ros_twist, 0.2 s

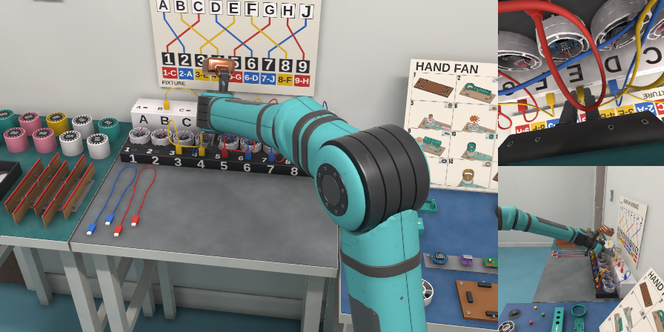R 960 -163 904, 70 -53 -48, 60 80 0, 13. Base. Camera -111 387 1607, 70 -39 -59, -49 -87 0

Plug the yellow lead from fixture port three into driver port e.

twist: {linear: {x: 0.000, y: -0.003, z: 0.002}, angular: {x: 0.01, y: 0.00, z: 0.00}}
gripper: {position: 0.024}
cmd_vel: {linear: {x: 0.000, y: 0.000}, angular: {z: 0.00}}
